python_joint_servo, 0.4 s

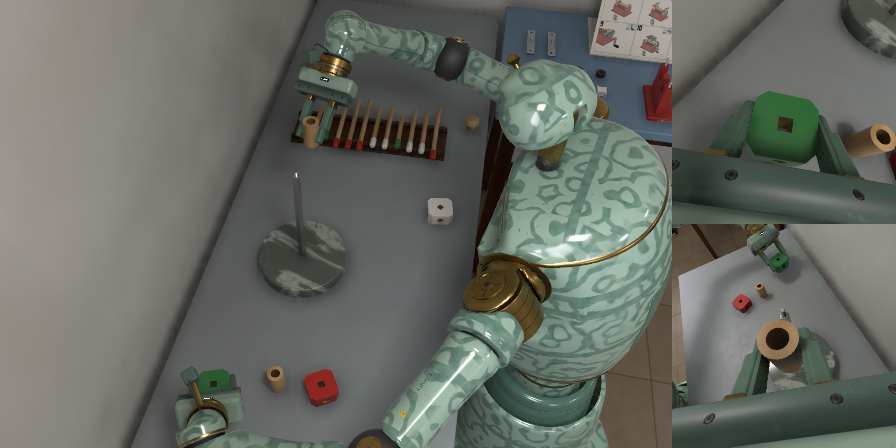R joints 102 20 -59 80 -97 89 -57, 576 33 339, -3 79 -61, 100 3 0, 30. L joints 67 77 -68 71 -56 69 -106, 559 472 69, 45 -65 -62, -82 -57 0, 58. Torso joints 194. Base. Camera 88 863 1232, 29 -56 -77, -89 -45 -1
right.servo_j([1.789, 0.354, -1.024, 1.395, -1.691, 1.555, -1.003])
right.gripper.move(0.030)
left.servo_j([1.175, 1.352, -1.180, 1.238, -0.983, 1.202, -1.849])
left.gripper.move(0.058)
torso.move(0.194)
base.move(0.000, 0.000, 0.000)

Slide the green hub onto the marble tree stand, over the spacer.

right.servo_j([1.801, 0.227, -1.054, 1.324, -1.724, 1.493, -0.947])
right.gripper.move(0.000)
left.servo_j([1.175, 1.353, -1.180, 1.240, -0.983, 1.201, -1.848])
left.gripper.move(0.047)
